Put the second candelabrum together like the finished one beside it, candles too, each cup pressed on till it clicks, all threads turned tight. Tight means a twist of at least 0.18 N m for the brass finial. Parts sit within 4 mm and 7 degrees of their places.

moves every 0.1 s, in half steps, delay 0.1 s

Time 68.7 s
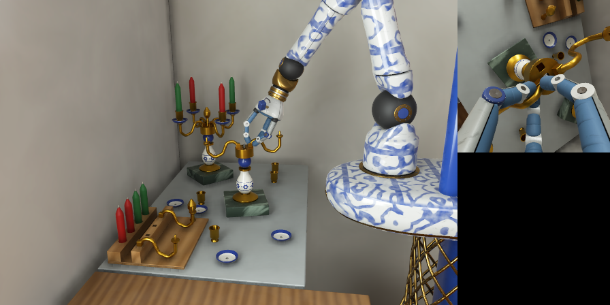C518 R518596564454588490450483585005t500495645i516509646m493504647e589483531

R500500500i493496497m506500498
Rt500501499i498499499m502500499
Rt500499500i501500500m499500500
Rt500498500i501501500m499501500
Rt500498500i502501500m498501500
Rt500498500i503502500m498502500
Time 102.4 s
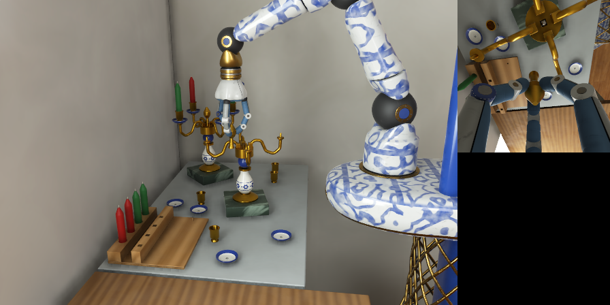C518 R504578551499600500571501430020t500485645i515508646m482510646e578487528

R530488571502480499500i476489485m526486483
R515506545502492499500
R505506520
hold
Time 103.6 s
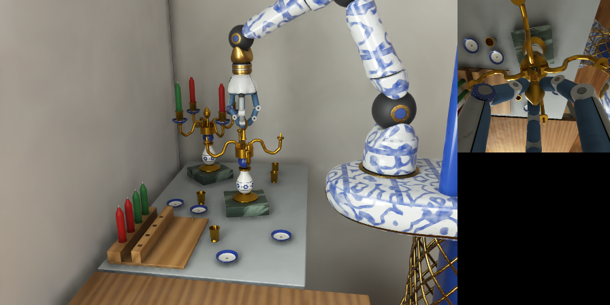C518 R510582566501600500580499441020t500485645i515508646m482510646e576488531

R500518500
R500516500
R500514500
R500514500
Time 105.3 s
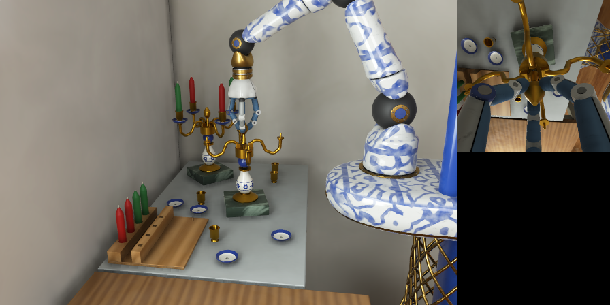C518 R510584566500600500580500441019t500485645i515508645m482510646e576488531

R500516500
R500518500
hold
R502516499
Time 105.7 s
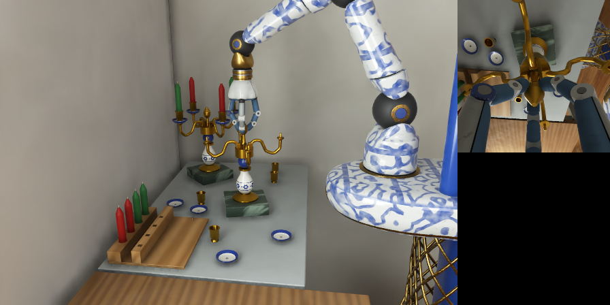C518 R510584566500600500580500440019t500485645i515508645m481510646e575488532

hold
R502514499
R502504499
R501496502
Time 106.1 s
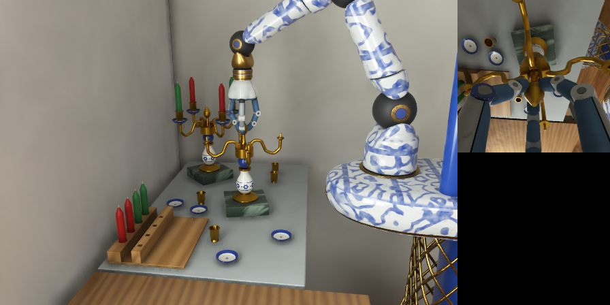C518 R510584565500600500580500440019t500484645i515508645m481510646e576488532

R501494502
R501496502
R500498500
hold
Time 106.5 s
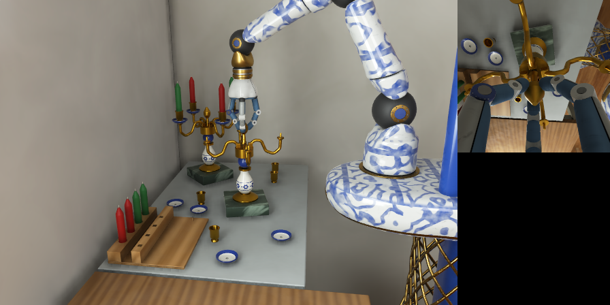C518 R510584566500600500580500440019t500485645i515508645m482510646e576488532

R500504500
R500506500
R498506501
hold
hold
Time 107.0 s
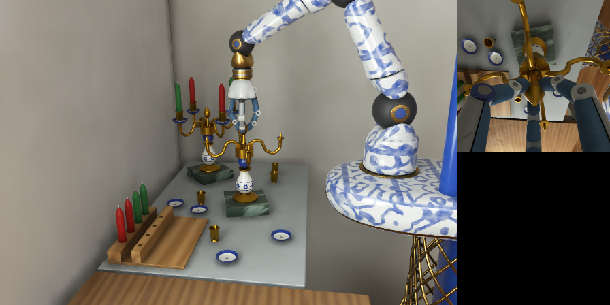C518 R510584566500600500580500440019t500485645i515508645m481510646e575488532

R499504498
R501504497
hold
R502504499
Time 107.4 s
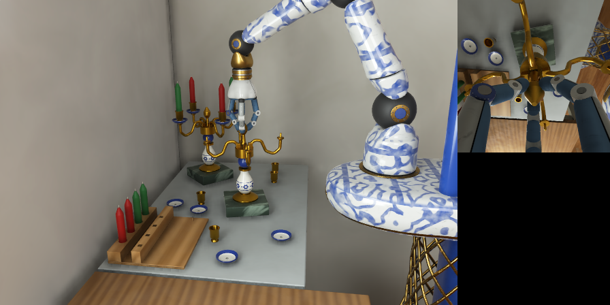C518 R510584566500600500580500440019t500485645i515508645m482510646e576488532

R502504499
hold
R503504501
hold
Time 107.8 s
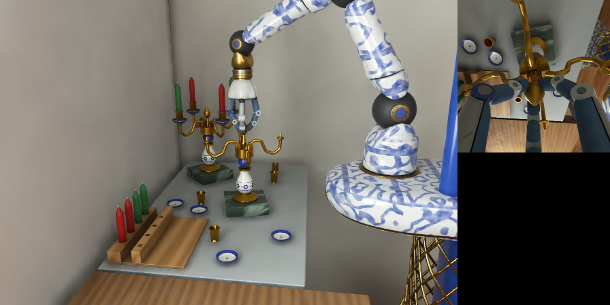C518 R510584566500600500580500441019t500485645i515508645m482510646e576488532

hold
R501504502
hold
R499504503i476487485
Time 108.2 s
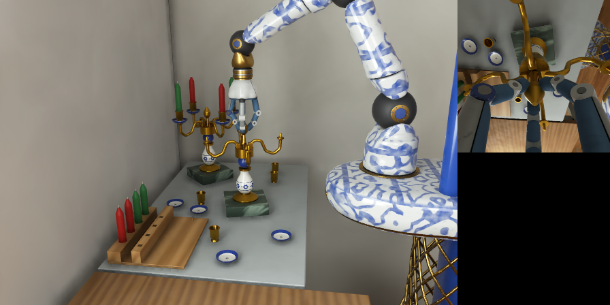C518 R510584566500600500580500441019t500485645i515508645m481510646e576488532

R498504501
hold
R499504498
hold
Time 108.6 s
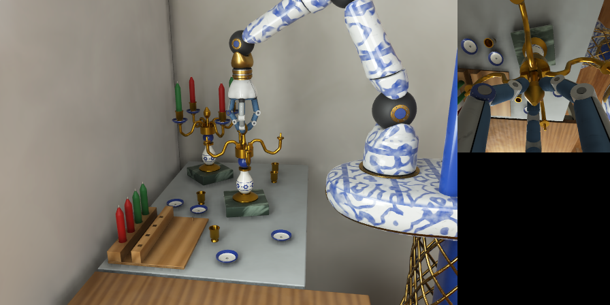C518 R510584566500600500580500440019t500485645i515508645m481510646e576488532

R502506499
R502512499
R502516499
R500518500
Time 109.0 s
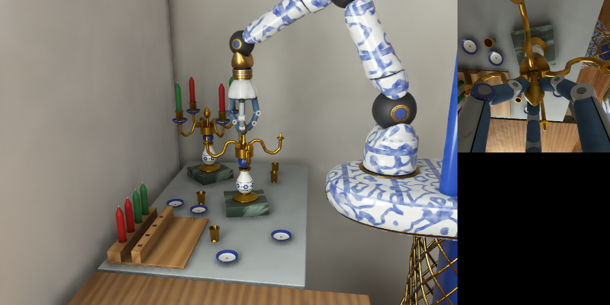C518 R510584566500600500580500441019t500485645i515508645m481510646e576488532

hold
hold
hold
R502504499
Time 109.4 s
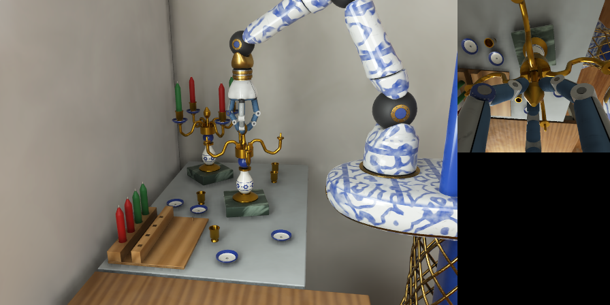C518 R510584566500600500580500441019t500484645i514508645m481510646e575488532

R502496499
R502494499
R500496500
R500498500
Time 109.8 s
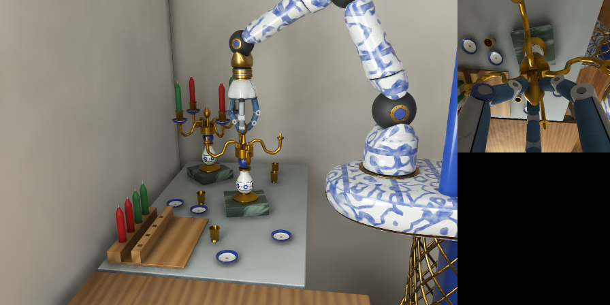C518 R510584566500600500580500441019t500484645i515508645m481510646e576488532

hold
R500504500
R500506500
R498506501
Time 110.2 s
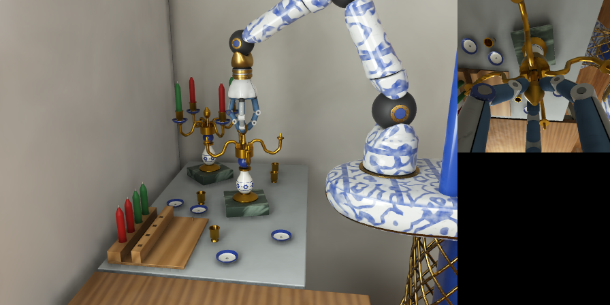C518 R510584566500600500580500441019t500484645i515508645m481510646e576488532

hold
R498504501
R499504498
hold
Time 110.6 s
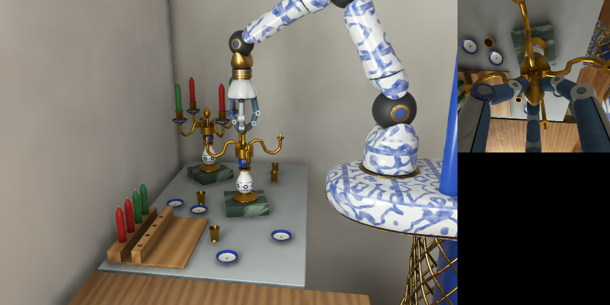C518 R509584566500600500580500441019t500484645i515508645m481510646e575488532

R501504497
R503504498
hold
R504504500
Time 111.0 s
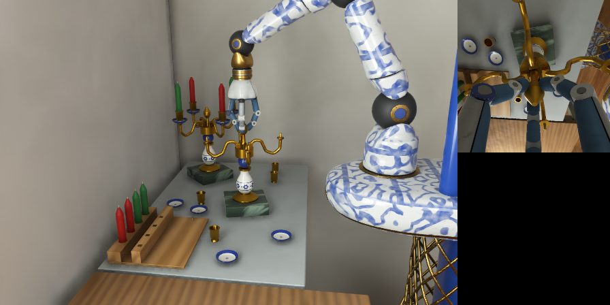C518 R510584565500600500580500441019t500484645i515508645m481510646e576488532

hold
R504504502
hold
R502504503
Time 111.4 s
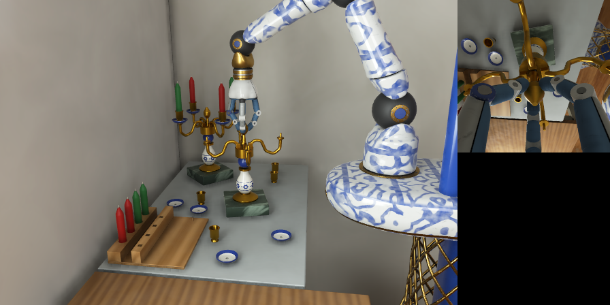C518 R510584566500600500580500441019t500484645i515508645m481510646e576488532

R499504503
hold
R498504501
R498504501
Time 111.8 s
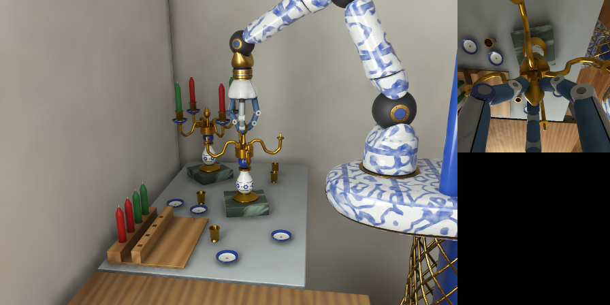C518 R510584566500600500580500441019t500484645i515508645m481510646e576488532

R497504499
R500506500
R502506499
R502512499
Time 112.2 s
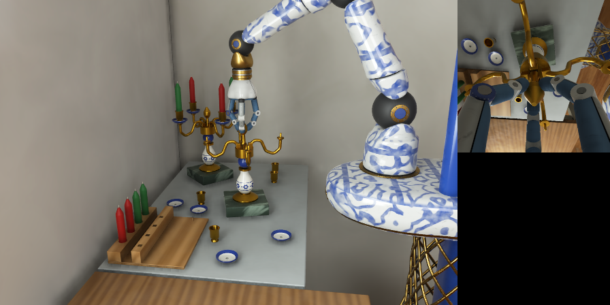C518 R510584566500600500580500441019t500484645i515508645m481510646e576488532

R502518499
hold
hold
hold
R503506501
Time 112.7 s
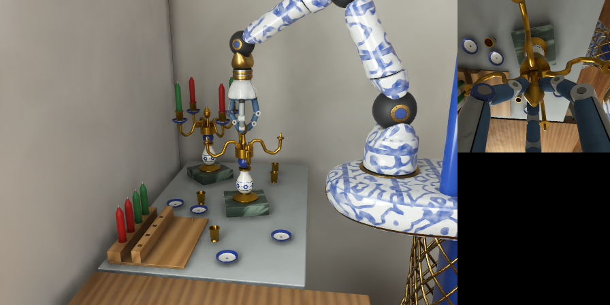C518 R510584566500600500580500441019t500484645i514508645m481510646e576488532

R503496501
R500494500
R502496499
hold
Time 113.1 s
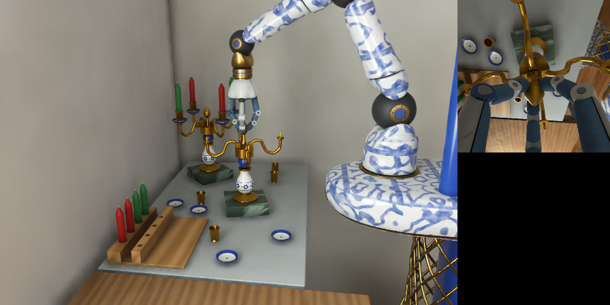C518 R510584566500600500580500441019t500484645i515508645m481510646e576488532

R500500500
R500504500
R500506500
R498504501
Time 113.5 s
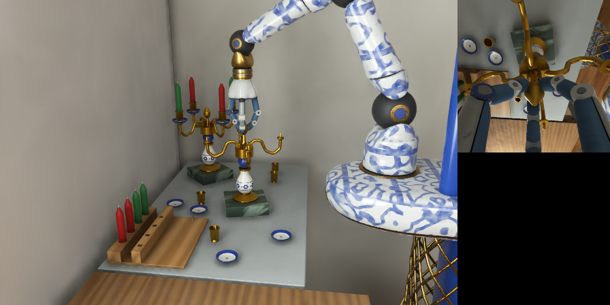C518 R510584566500600500580500441019t500484645i515508645m481510646e576488532

R497504502
R496504500
R499504498
R501504497
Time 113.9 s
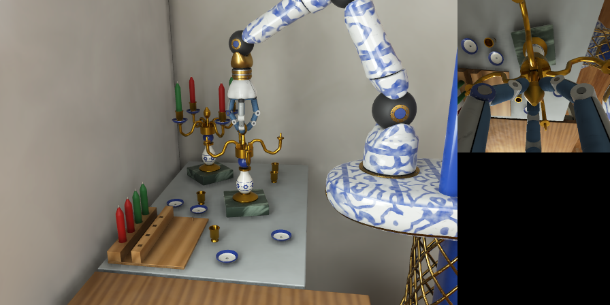C518 R509584566500600500580500440019t500484645i515508645m481510646e575488532

R502504496
R504504495
R505504497
R504504500
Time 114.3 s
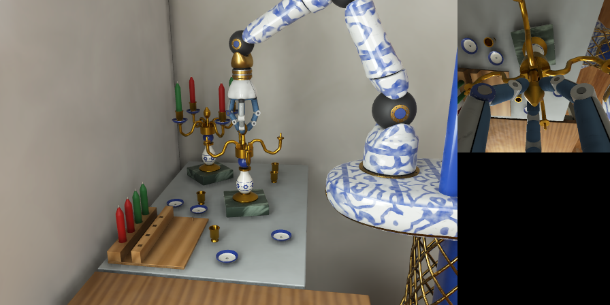C518 R510584565500600500580500440019t500484645i515508645m481510646e576488532

R505504501
R504504502
R504504502
R502504503
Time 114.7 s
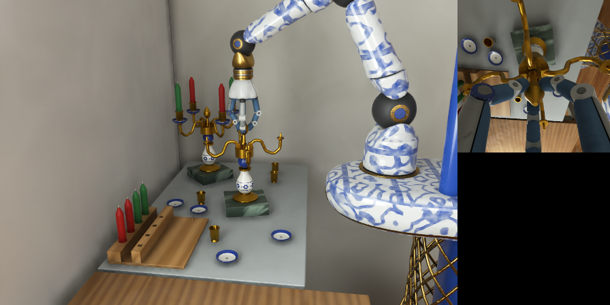C518 R510584565500600500580500441019t500484645i515508645m481510646e577488532

R500504504
R498504504
R497504502
R497504499
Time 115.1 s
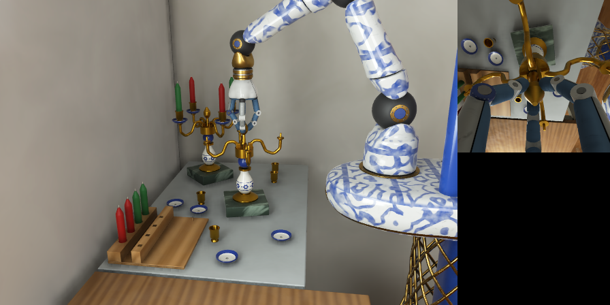C518 R510584566500600500580500441019t500484645i515508645m481510646e576488532

R497504499
R499504498
R503506498
R503512498
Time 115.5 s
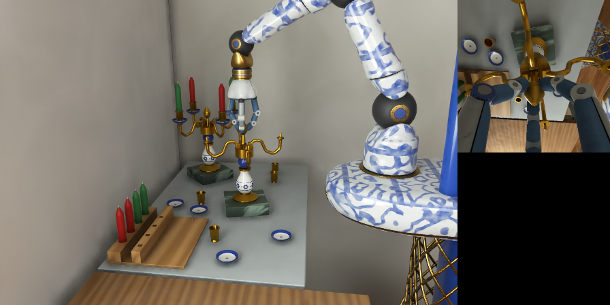C518 R510584566500600500580500440019t500485645i515508645m481510646e576488532

R502516499
R502518499
hold
hold
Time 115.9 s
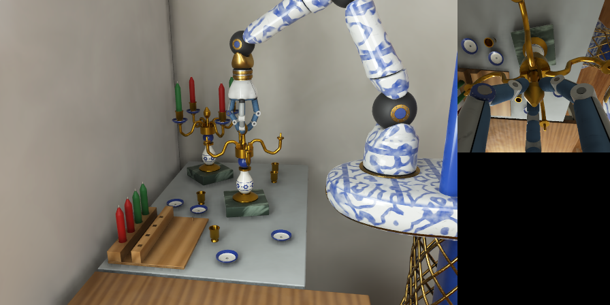C518 R510584566500600500580500441019t500484645i514508645m481510646e576488532

R503502501
R503488501
R501488502
hold
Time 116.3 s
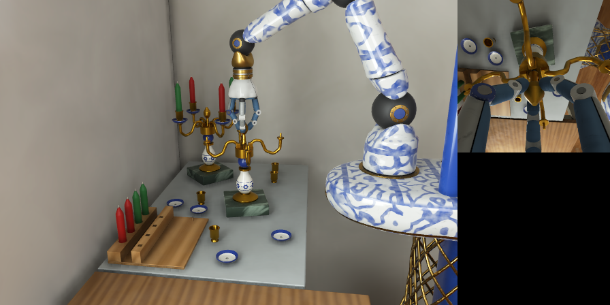C518 R510583566500600500580500440019t500484645i515508645m481510646e577488532

hold
hold
R500502500
R502506499
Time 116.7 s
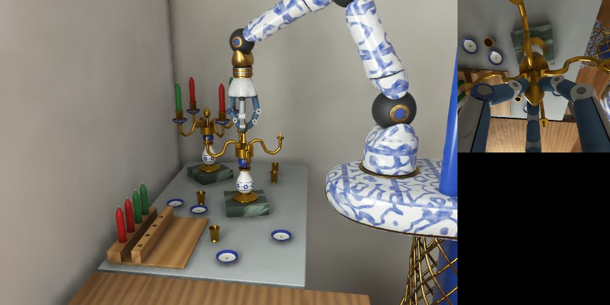C518 R510583566500600500580500441019t500484645i515508645m481510646e577488532

hold
hold
hold
R500502500
R500504500
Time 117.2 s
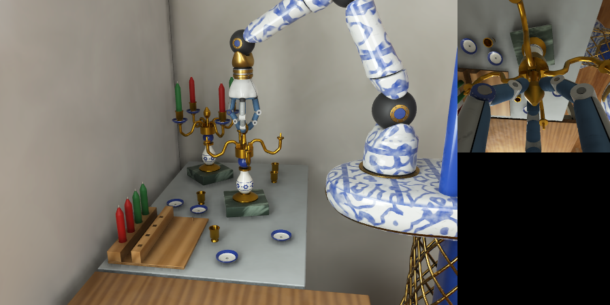C518 R510584566500600500580500441019t500484645i515508645m481510646e576488532

R500506500
R500506500
hold
hold
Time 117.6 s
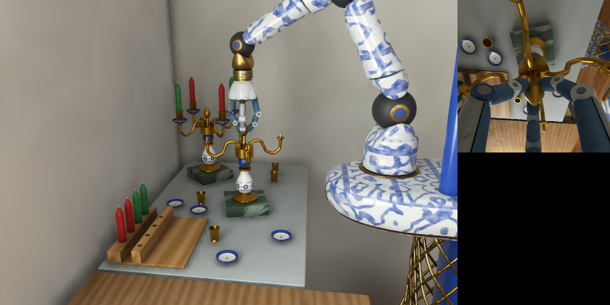C518 R510585566500600500580500441019t500484645i515508645m481510646e576488532

hold
R500504500
R500508500
R500508500
hold
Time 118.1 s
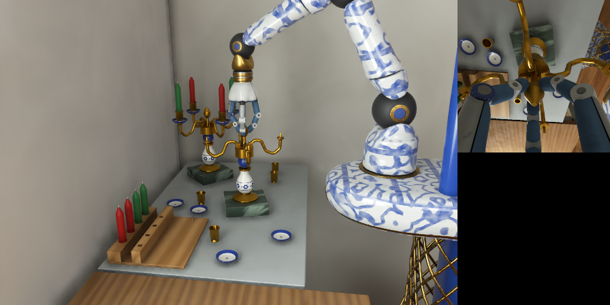C518 R510586566500600500580500441019t500484645i515508645m481510646e575488532

hold
R500504500500546500500t500516492i479488487m523487487e494502490
R500504500499592498500t500514493i481489488m522488488
R500504500499614498500t500513493i482490489m520489489
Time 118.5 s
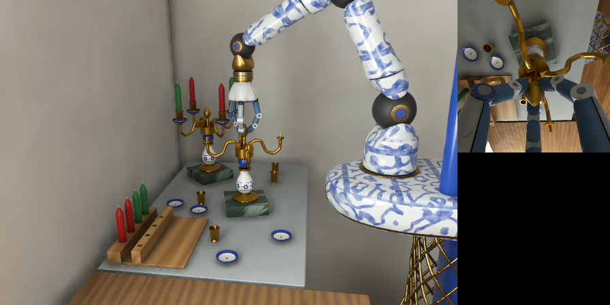C518 R510586566500600500558500419020t500484645i515508645m482510646e575488531

R498504501500616500500t500512494i482491490m519489490
R498504501500618500500i482492490m517488490
R498504501499618498500t500511495i482492491m517488491e488506479
R497504502499618498500i482493491m516488491
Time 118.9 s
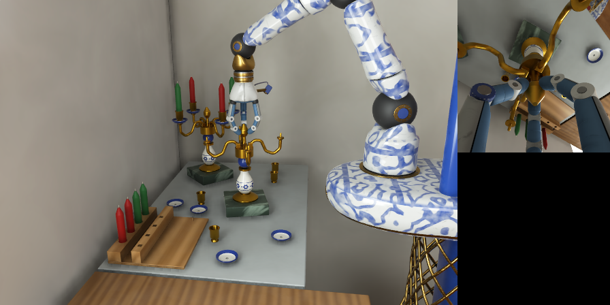C518 R511586565500600499479500402020t500484645i516508646m482511646e573489528

R496504500500618500500
R497504502500616500500m515488492
R495504503499616498500i482494491m514488492e483508475
R495504503499618498500
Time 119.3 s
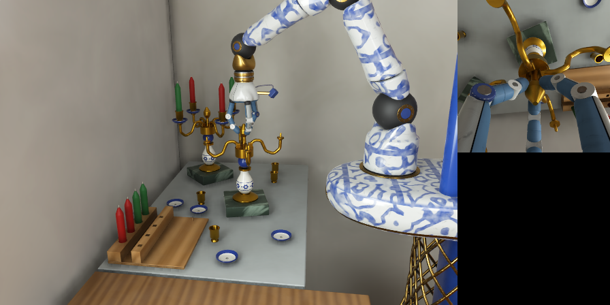C518 R511586565500600499414500449020t500484646i517507646m483511646e571490524

R496504505502618499500i481495491
R497504506502618499500
R497504506500618500500e478514471
R497504506500618500500
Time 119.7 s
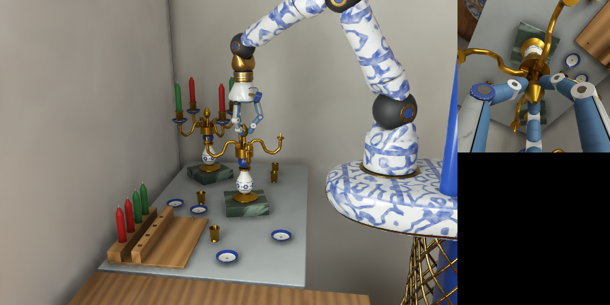C518 R510586565500600499405500530020t500483646i517507646m483510646e569491518

R498504508501616497500i481496491m513489492
R498504508501618497500
R499504510500618500500e475522466
R501504509500618500500e473526462
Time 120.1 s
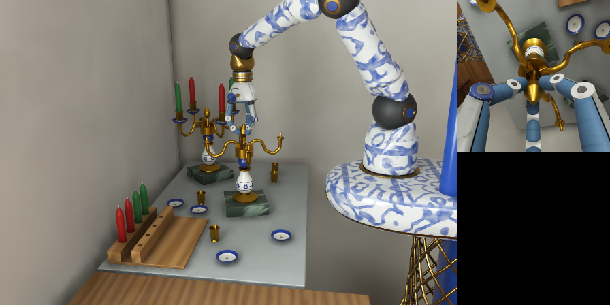C518 R510586565500600499459501591020t500482646i516506645m482508646e564495512

R502504508502616499500
R502504508501618497500
R502504508501618497500
R502504508501618497500e467538464
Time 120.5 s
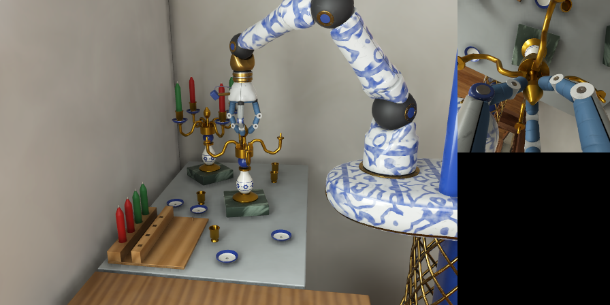C518 R510586565500600499539501592020t500482646i515507645m481508646e559501505

R503504505502618499500t501513494i484496493m515492493e468542461
R503504505502618499500
R505504504499618498500
R504504502499618498500t501513494i486495493m517493492e468546473
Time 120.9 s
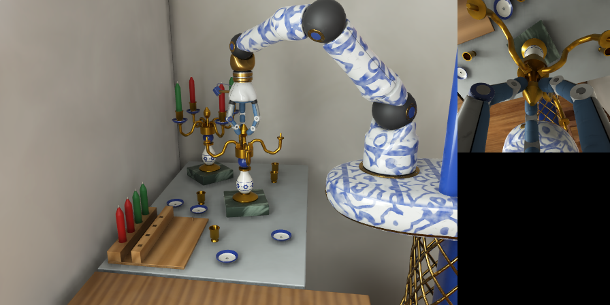C518 R510586565500600499595500533020t500483646i513508645m479507646e553509498

R502504503501610497500
R501504502501570497500
R501504502500528500500i487493493m518492492
hold
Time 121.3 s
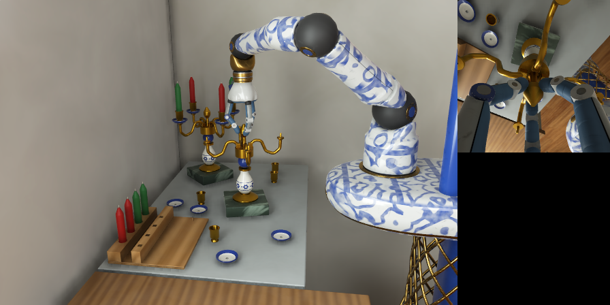C518 R510586565500600499598500481020t500484646i513509645m480508646e549514495

hold
R501506502t500509496i490494495m514494494
R501506502500492500500t500503499i496498499m505498499
R501506502502452499500t500499500i500501500m499500500
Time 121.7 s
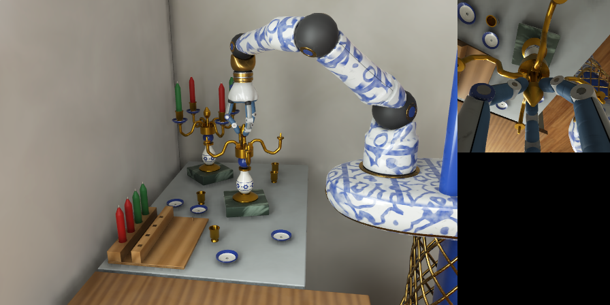C518 R510586565500600500598500483021t500483646i514509645m479508647e549514495

R500506500502410499500t500499500i501501500m499501500
R500504500500388500500t500498500i502501500m499502500e523464524
R502500499500384500500t500498500i502501500
R502500499501384502500i502501500m499502500
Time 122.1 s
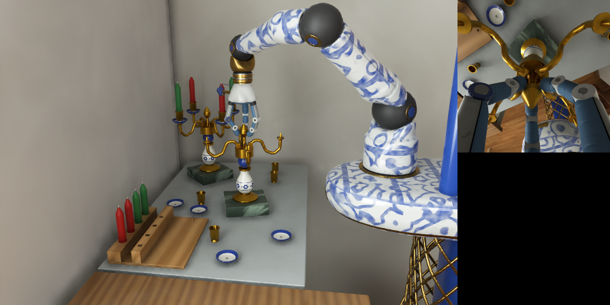C518 R510587566501600500586500552027t500479647i515510645m477510647e554507499

R502500499501384502500t500500499m499500500
R501498502500384500500m501499500e525468532
R501498502500384500500i501500500
R500498500501384502500
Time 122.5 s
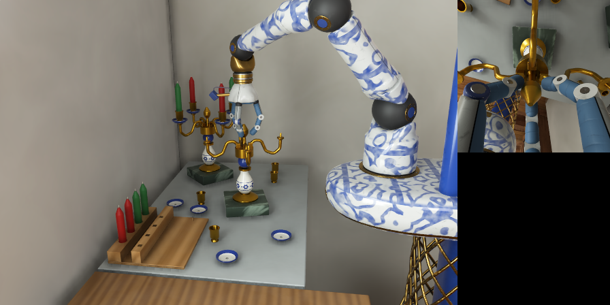C518 R510587565501600500518500598029t500477646i517511645m477510647e560500506

R503498501499386503500t500502499
R500498500500384500500t500503499e522478534
R498500501500384500500
R500500500501384502500t500503499
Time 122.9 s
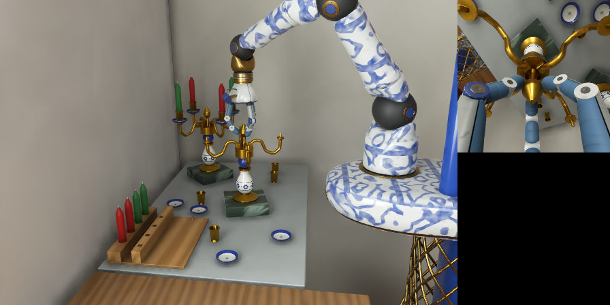C518 R510587565501600500440501580028t500478646i517511646m478509647e565494514

R501500502501386502500
R501498502500386500500t500503499e513488527
R500500500500384500500t500503498
R500500500500384500500i499498499
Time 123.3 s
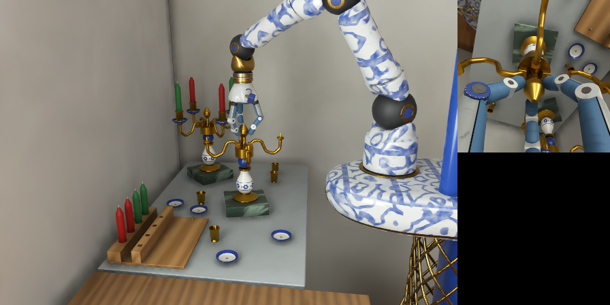C518 R510587565500600500400500509028t500479645i518512646m478509647e569491520

R501498502501384502500t500502499
R500498500501386502500i498497499e511494519
R500500500500386500500
R500500500500384500500i497496498
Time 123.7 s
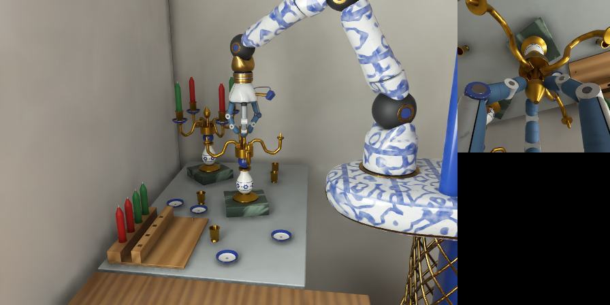C518 R510587565500600500426500433028t500481645i519512646m478509647e571490524

R501500502500384500500t500500501
R501500502501384502500t500499501i497496498
R500500500501384502500
R500498500500384500500i497497499
